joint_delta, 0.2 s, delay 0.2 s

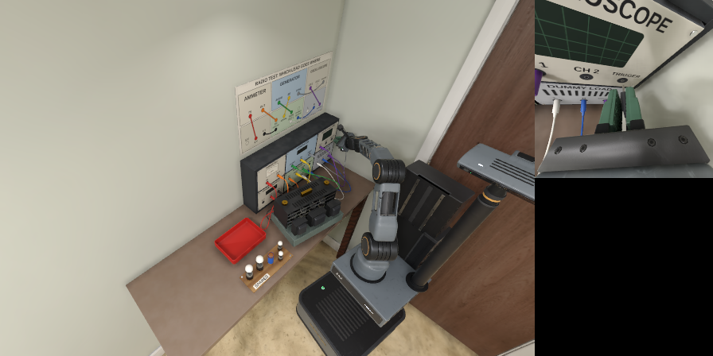R joints 125 23 91 76 24 56, -235 -560 195, -12 -88 -46, -83 -16 53, 10. Torso joints 365. Base. Camera 773 238 1039, -41 -61 -68, -84 55 1

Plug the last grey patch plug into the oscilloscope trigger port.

R493511485489495515490 B500500500
